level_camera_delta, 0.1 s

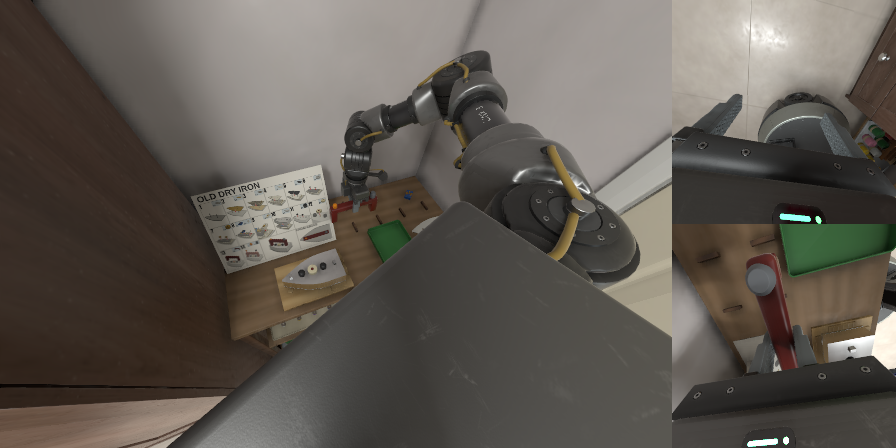R 62 643 530, 0 100 -1, 34 -1 -94, 26. L -278 1039 -445, 0 100 0, -32 0 95, 110. Base. Head -40 55. Camera 1609, 0 82 57, 100 0 0

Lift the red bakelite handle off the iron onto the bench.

R508534548501500500484 L500500500500500500500 B500500500
